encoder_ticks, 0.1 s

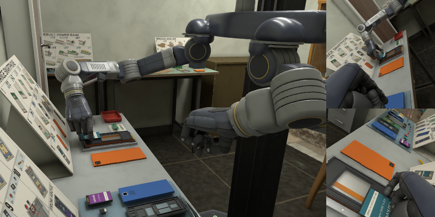R joints 25 71 -71 58 101 -84 -59, 532 -73 21, -16 1 -99, -2 100 1, 29, tips 17 18 107, 16 79 108, 6 45 63, -10 43 56, -22 42 51. L joints 97 71 -72 96 127 -90 -67, 356 332 134, 12 -32 -94, -32 88 -34, 0, tips 21 -44 81, 17 -48 125, 6 -44 75, -10 -40 66, -22 -39 60. Torso joints 468. Base. Camera 611 757 380, -36 -88 -30, -93 36 3
2336,2861,1235,2713,3202,1090,1373,29,17,18,107,16,79,108,6,45,63,-10,43,56,-22,42,51,3153,2857,1234,3144,3490,1022,1289,0,21,-44,81,17,-48,125,6,-44,75,-10,-40,66,-22,-39,60,468,0,0,2048

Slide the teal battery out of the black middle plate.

2337,2862,1235,2713,3202,1090,1373,32,17,15,107,15,81,111,6,45,63,-10,43,56,-22,42,51,3153,2857,1234,3144,3490,1022,1289,0,21,-44,81,17,-49,125,6,-44,75,-10,-39,67,-23,-38,60,468,0,0,2048
